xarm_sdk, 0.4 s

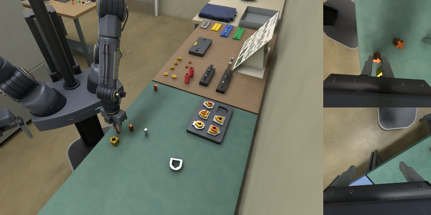R 352 -273 240, 0 0 -100, 0 100 0, 110. L 335 90 46, 0 0 -100, 90 44 0, 20. Base. Camera 950 -57 807, -58 38 -72, 55 83 -1
right.set_servo_cartesian([352.0, -273.4, 239.5, 179.9, -0.1, -180.0])
right.set_gripper_position(850)
left.set_servo_cartesian([335.3, 90.1, 46.1, 180.0, -0.1, 116.2])
left.set_gripper_position(158)
base.move(0.0, 0.0, 0.0)

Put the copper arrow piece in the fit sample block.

right.set_servo_cartesian([352.0, -273.5, 239.5, 180.0, -0.1, -180.0])
left.set_servo_cartesian([336.2, 90.9, 61.5, 180.0, -0.1, 116.2])
left.set_gripper_position(0)
base.move(0.1, -0.1, 0.0)
